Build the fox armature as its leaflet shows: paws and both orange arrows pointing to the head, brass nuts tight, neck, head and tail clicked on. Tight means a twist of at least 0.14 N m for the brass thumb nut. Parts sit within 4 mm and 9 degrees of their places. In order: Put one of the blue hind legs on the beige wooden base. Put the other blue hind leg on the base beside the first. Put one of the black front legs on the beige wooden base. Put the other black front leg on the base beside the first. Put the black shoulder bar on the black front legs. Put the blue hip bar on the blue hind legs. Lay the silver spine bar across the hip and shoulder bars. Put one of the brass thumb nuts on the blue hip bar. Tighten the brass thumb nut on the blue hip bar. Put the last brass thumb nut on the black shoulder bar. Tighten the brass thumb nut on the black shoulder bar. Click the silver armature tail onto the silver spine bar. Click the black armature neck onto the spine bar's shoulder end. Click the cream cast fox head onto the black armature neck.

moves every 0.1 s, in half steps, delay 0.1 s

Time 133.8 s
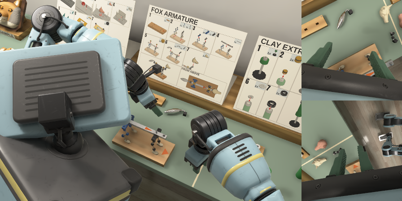C549 R536702357500600501427500432027e562651288 L502702425536591518539503408084e414633453

B504476476
B504480480
B503484484
B502488489
B502493494
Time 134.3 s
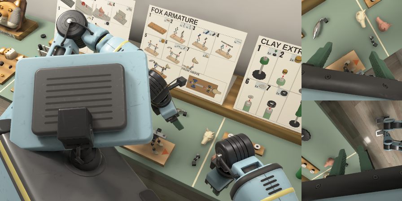C549 R548702341500600501422500438027e569651268 L519702411538591515531503405084e436633445

hold
hold
hold
hold
hold
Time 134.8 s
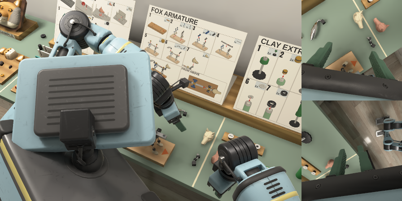C549 R549702340500600501421500438027e570651265 L521702410538591515531503405084e439633444

hold
hold
L482506511498498502460
L462510522497494506460
L442516533495490507460e448536532
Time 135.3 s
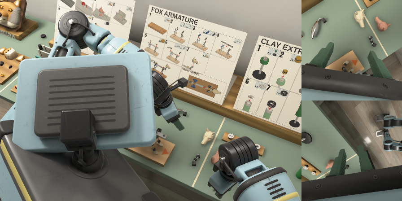C549 R549702340500600501421500438027e570651265 L518703411537592514532502405070e437634445

L428520543492488509473
L419524549492486511500
L417524549492486511500
L415524549492486511500
L415526551494486513500
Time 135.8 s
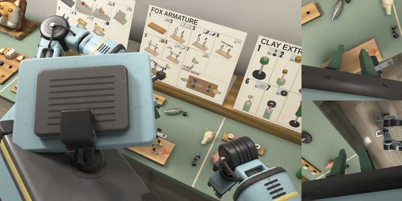C549 R549702340500600501421500438027e570651265 L497709423527596511543498410036e418643453

L415526551494486513500e416546506
L415526551494484513500
L417530549494484513500
L417534549494486513500
L417534549496486513500
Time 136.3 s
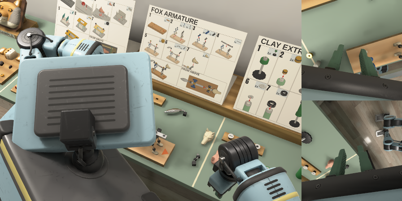C549 R549702340500600501421500438027e570651265 L473717437514599507555498417036e394655454

L419534549496486512500
L419534549496486512500
L419534547498486514500
L428534543498486512500
L441532537498488510500
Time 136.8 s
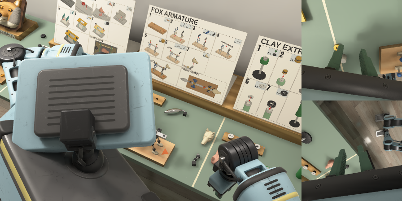C549 R549702340500600501421500438027e570651265 L450727450502600503566501425036e373667448

L462530522499494506500
L485524508500498502500
L498514502
hold
hold
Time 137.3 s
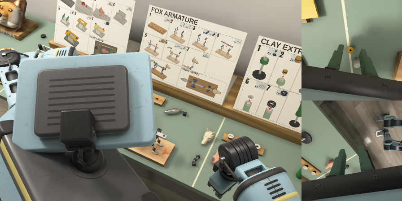C549 R549702340500600501421500438027e570651265 L443733454498600502569502428036e367671444

hold
L493512493
L486524486
L486532488
L491532492
L496526497
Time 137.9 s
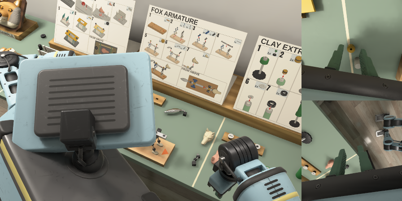C549 R549702340500600501421500438027e570651265 L441738452498600502569503428036e366672443

L500516500
L500508500
hold
hold
hold
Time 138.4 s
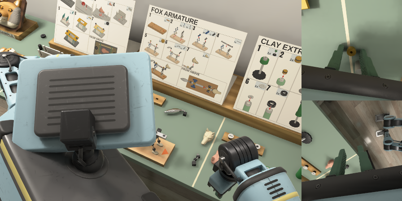C549 R549702340500600501421500438027e570651265 L440742451498600502569503428036e366672443

L500500500500500500464
hold
hold
hold
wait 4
R487504520507496509540 L504478499500498500500
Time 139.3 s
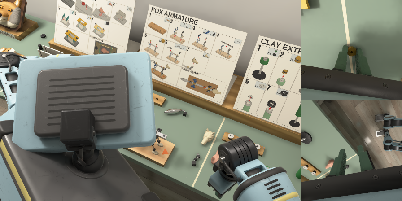C549 R549702340500600501421500438027e570651265 L440742451498600502569503428019e366672443

R471508542513490522540 L509454493500494500500
R455512564519486534540 L526442478500486500500
R442516580526484541528 L545436463500476500500
R437516589531480546500 L556438453500468502500
R434514593535480546500 L563442448498464500500e571458534
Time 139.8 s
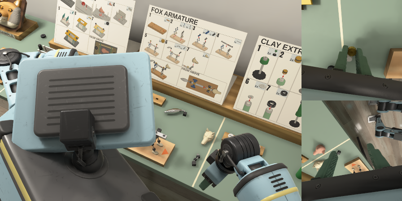C549 R539704353476596513429492430067e572658271 L446730446499600502577503436019e370669446

R434512594537482547500 L566442444498464500500e578450531
R434510593537484547500 L564442444498464500500e581446525
R436510591539484545500 L564444446500464500500e582448520
R438508591542486543500 L566444446500464498500e589446511
R442508584538490541500 L566446444498462500500e588446504
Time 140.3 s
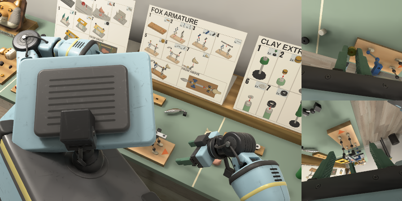C549 R522708379435568534446491416076e571677285 L464713432498600502594503466019e392656454

R448506572533492534500 L568450442498460500500e592444497
R459508550523496520500 L573468439500460498500e599450490
R473508526511498510500 L578484434500458498500e604458485
R486506510 L578492432498456500500e605464477
L578494434498456500500
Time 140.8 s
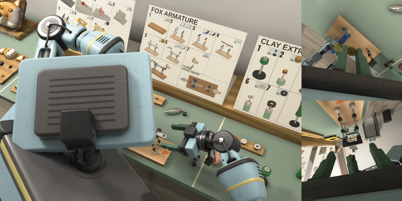C549 R509710395419540542454499411076e566695296 L484702415498600502600502504019e419642452

L568500442500460498500
L556506455500468498500
L533514473498482500500
L510518491498494500500
L500512500
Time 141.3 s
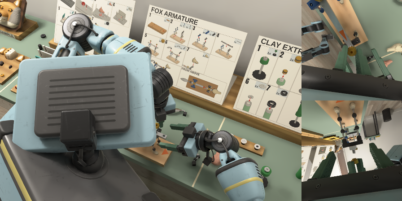C549 R509710395419540542454499411076e565695296 L501703401498600502594502535019e441637445

L500504500
hold
hold
R485506508502502500500
R467512513502504498500
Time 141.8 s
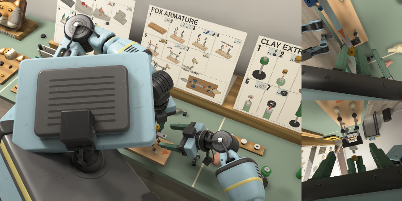C549 R509710395419540542454499411076e565695296 L501704401498600501593501536019e441637445

R461516516
R465516517
R471514514
R482510509
R491504505
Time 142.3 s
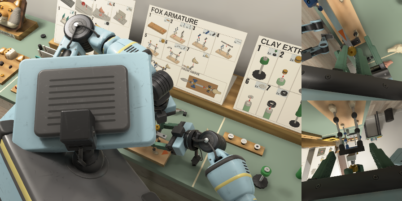C549 R500714399420540544452501412076e563697301 L501704401498600501593501535019e441637445

hold
hold
hold
R502500500500500500460
R500500500500500500460
R500500500500500500460
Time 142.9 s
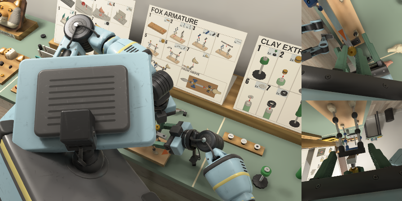C549 R499715400420540544452501412063e563697302 L501704401498600501594501535019e441637445

R500500500500500500460
R500500500500500500490
R500500500500500500490
R500500500500500500490
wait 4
L496500499500500498500
L494500497499500496500
L496500497
L498504498
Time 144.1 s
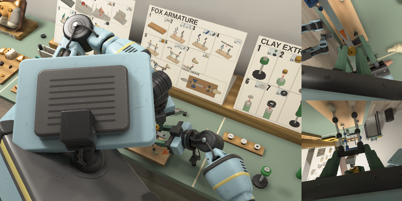C549 R499715400420540544452501412053e563697302 L501704401500600501593500535019e440637446

L500506500
L500508500
L500510500
L500512500
L500512500
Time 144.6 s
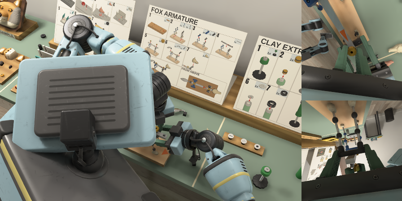C549 R499715400420540544452501412053e563697302 L501706401500600501594500535019e440638446

L500510500
L500506500
hold
L500502500
hold
L500502500500508500500
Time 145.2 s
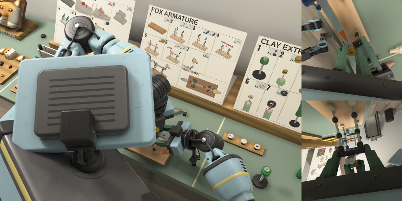C549 R499715400420540544452501412053e563697302 L501708401500600501594500535019e441639446

L500502500500544500500e500504502
L500502502500582500500
L500502502500600500500
L500502502500604500500e501516506
L500502502500604498500
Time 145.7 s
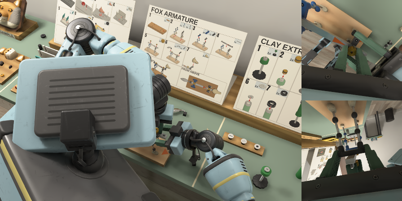C549 R499715400420540544452500412053e563697302 L501708401499600501597501474019e441642447

L500502502500604498500
L502502502500604500500
L502502502500604500500e501514504
L502502502500602500500
L502502502500602500500
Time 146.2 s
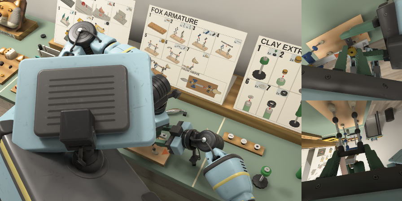C549 R499715400420540544452500412053e563697302 L501708401499600501531501405019e442646448

L501502504500604500500e499514504
L504502503500604498500
L504500503500602498500
L504500503500602500500
L504500503500604500500e502510502
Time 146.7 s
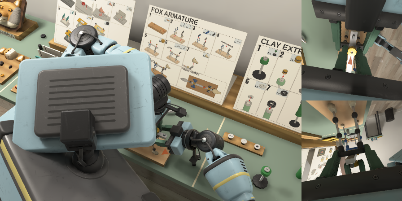C549 R499715400420540544452500412053e563697302 L501709401499600501437501422019e442651449

L504500501500604500500
L504500501500602498500
L504500501500604498500e502514502
L502500500500604500500
L502500500500602500500
